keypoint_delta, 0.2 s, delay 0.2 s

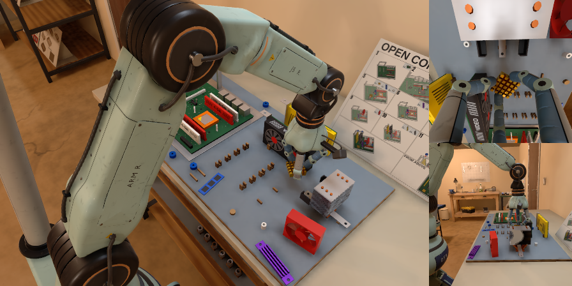R 187 642 545, 1 100 0, -99 1 -13, 32, tips 0 -17 145, 26 11 147, -24 10 147. Base. Camera 726, -3 71 70, 100 4 0

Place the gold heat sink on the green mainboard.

R427465553482501481516500518t500505498i483495494m518496494 B500500500
